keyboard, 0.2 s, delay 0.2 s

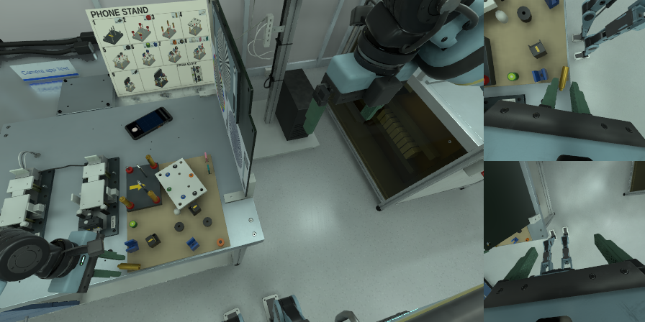R 188 307 267, 0 100 0, 95 0 30, 110. L -276 601 49, 38 93 -1, -3 0 -100, 24. Base. Camera 655, 3 87 50, 100 -4 0

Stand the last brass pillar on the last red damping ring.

L> a1 f7
